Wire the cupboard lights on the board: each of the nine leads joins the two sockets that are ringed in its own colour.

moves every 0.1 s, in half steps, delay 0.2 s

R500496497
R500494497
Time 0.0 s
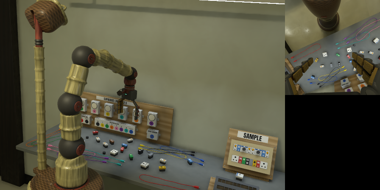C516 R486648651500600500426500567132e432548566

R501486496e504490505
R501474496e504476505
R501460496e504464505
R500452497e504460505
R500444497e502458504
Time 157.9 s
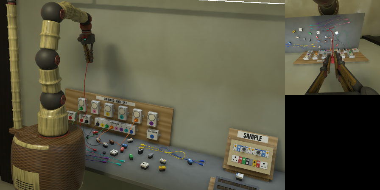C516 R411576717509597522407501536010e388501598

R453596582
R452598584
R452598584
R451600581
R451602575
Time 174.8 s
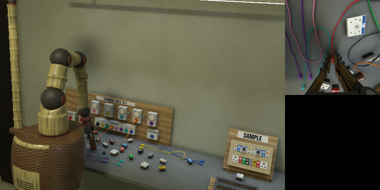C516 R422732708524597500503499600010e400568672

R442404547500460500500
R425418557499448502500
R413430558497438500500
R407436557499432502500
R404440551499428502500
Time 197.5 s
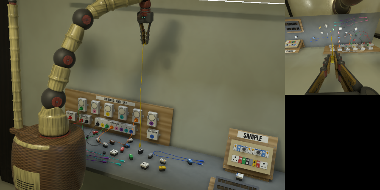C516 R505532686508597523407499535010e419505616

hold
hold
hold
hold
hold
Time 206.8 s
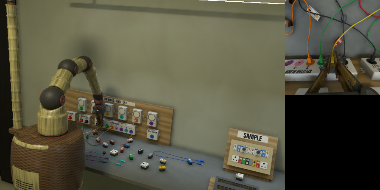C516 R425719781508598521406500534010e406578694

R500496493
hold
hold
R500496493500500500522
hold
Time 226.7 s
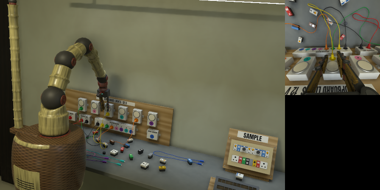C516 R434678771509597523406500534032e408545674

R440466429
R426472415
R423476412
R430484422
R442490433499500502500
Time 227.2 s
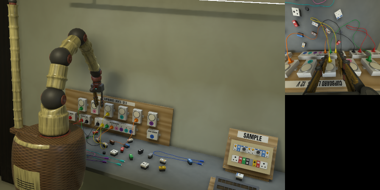C516 R422666756509597523406500534032e400531661

R455494450
R466496461
R484496478
R495496489
hold
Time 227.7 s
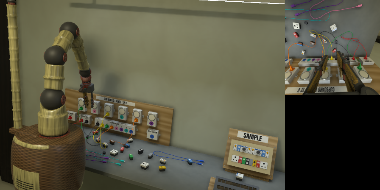C516 R407664741509597523406500534032e393524650

hold
hold
B500494500
B500484499
B500472500
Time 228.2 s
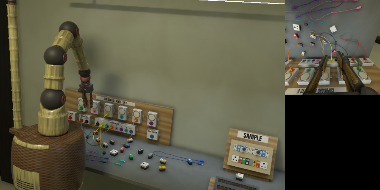C516 R407664740508597523406500534032e393523649

B500461500
B499451500
B499443499
B499438500
B499434500
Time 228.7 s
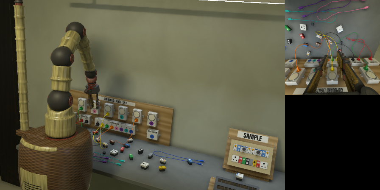C516 R422664734508597523406500534032e409523643

B499433500
B499433499
B499436499
B499441500
B499449500
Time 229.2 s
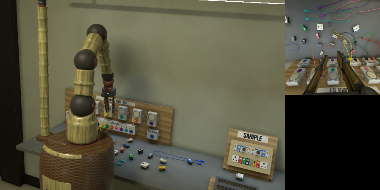C516 R454664722508597523406500534032e440523631

B499458500
B500468500
B500480500
B500492500
hold
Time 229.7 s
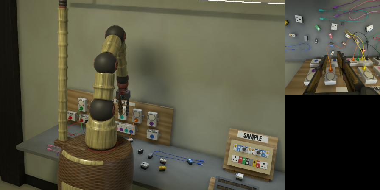C516 R478664712508597523406500534032e463523622

hold
hold
hold
hold
hold
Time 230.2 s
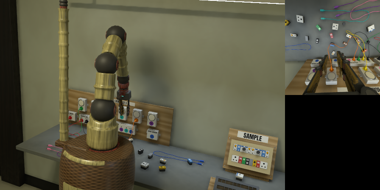C516 R478664712508597523406500534032e465523621

hold
hold
R499512504500506500521
R501530513500512500500
R500546520500518500500
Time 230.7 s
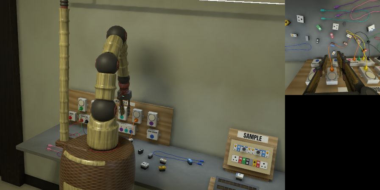C516 R479664712508597523406500534032e465523621

R498552523500522500500
R497560525500524500500
R497564528503526500500
R497568528503526500500
R498568526502526501500
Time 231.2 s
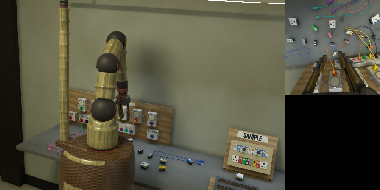C516 R479677718512597520413500549048e465532632

R501568523502518501500
R503568517
R505564511
R505556506
R505546504
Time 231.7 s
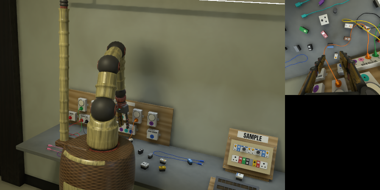C516 R478696725515597518423500564053e464547645

R505536504
R504520501
hold
hold
R501494496
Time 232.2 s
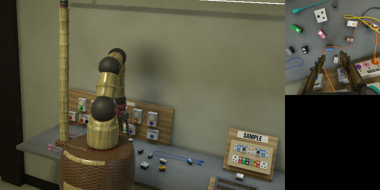C516 R479708727515597518423500564053e465556651

hold
hold
hold
R503502500
R504508501
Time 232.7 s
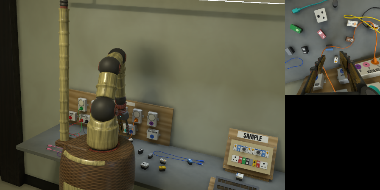C516 R479708727515597519423500564053e465556651

R506514502
R506516505
R506518505
R506518505
R508522503
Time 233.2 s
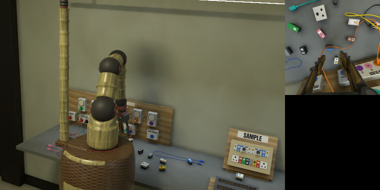C516 R480712729515597519423500564053e465559653

R509524504
R508524506501500498500
R509526504
R508526503
R508528503
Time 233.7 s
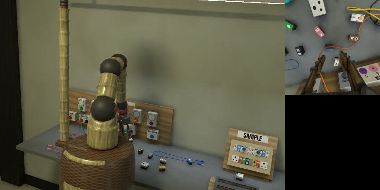C516 R482719731516597519423500564053e466565656

R509526501
R511522498
R516516492
R517512487
R515512486
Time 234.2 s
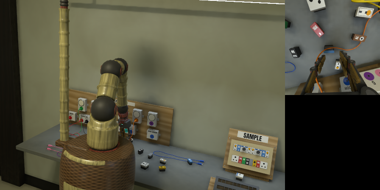C516 R484726732516597519423500564053e468572659

R510514490
R504518491
R499518492
R495514489
R492508487
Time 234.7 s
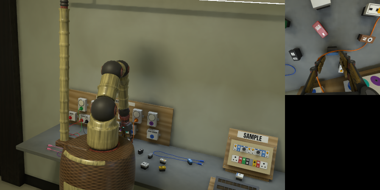C516 R487731730516597519423500564053e470575659

R490502483
R488500482
R489496485
R492498487
R497498490
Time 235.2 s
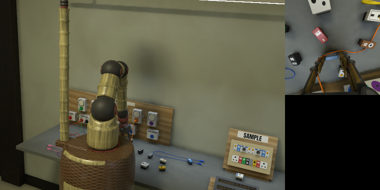C516 R484733727516597519423500564053e468577658

hold
hold
R501496496500500500490
R501496496500500500490
R500496497500500500490
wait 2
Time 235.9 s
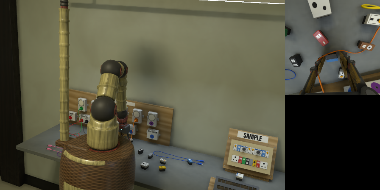C516 R484733726516597519423501563053e468576658

R502496497502500501490
R502496497502500501492
hold
hold
hold
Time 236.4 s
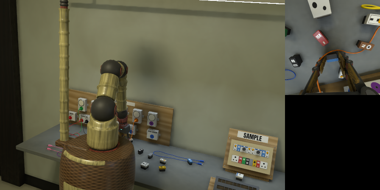C516 R484733725516597519423500564044e468576658

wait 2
R500492503
R499488509
R496482512
R496480509
R494476508
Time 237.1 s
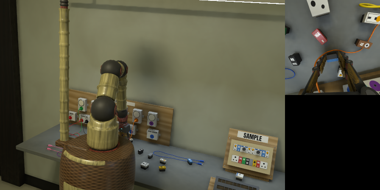C516 R483732727516597519423500563044e468576658

R491472509
R489468509
R487466508
R485464504
R484464501
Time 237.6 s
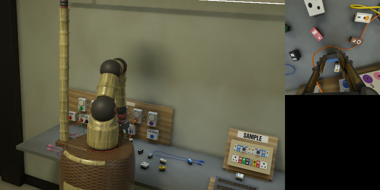C516 R481726730516597519423500564044e466572658

R484468498499504502500
R483474493499510502500
R483486486500524500500
R484492481500538500500
R482496480500544500500
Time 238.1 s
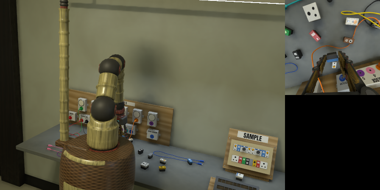C516 R476719730516597518426500567044e463566656

R484500478500546500500
R485504477498546499500
R485502477500546500500
R483502476500546500500
R483500476500544500500
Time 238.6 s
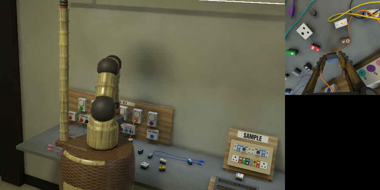C516 R472719725522597509459500591044e458568655

R484500478500544500500
R485502477500544500500
R485502477500544500500
R485502479500542500500
R487504481500542500500
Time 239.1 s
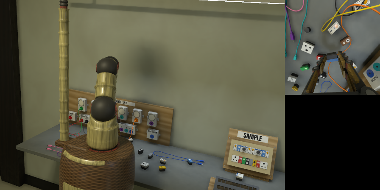C516 R467720720524597500499500600044e454570655

R488506482500538500500
R491510486500528500500
R493516490500516500500
R497524493
R501528496502502501500
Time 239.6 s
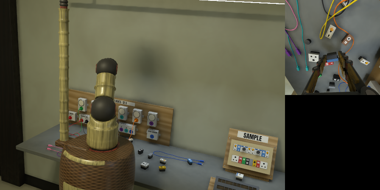C516 R464723716523597492531500595044e453573656

R501526496
R501524496
R501520498
R502518497
hold
